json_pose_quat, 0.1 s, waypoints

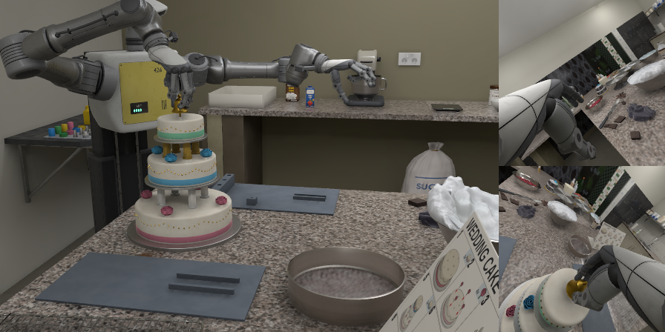R 660 -234 347, 0 0 -100, 100 4 0, 20, tips 15 30 134, 26 66 136, 7 66 135, -11 46 60. L 750 395 323, 55 16 -82, -79 -21 -57, 89, tips 10 2 134, 26 -104 135, 7 -103 136, -11 -43 72. Base. Camera 1792 -1015 547, -72 65 -26, 67 74 -1
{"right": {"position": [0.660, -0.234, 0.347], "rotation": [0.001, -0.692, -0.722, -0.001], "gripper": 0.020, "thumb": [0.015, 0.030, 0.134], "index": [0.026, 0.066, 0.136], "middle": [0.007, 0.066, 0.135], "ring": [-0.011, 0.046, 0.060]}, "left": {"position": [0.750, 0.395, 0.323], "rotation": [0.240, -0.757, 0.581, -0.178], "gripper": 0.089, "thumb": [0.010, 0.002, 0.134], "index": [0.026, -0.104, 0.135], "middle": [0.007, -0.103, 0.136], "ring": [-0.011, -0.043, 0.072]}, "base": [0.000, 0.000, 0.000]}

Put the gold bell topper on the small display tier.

{"right": {"position": [0.659, -0.234, 0.336], "rotation": [0.001, -0.697, -0.717, -0.001], "gripper": 0.005, "thumb": [0.016, 0.047, 0.129], "index": [0.024, 0.056, 0.133], "middle": [0.006, 0.059, 0.132], "ring": [-0.011, 0.046, 0.061]}, "left": {"position": [0.750, 0.396, 0.323], "rotation": [0.237, -0.756, 0.583, -0.179], "gripper": 0.088, "ring": [-0.011, -0.043, 0.071]}}
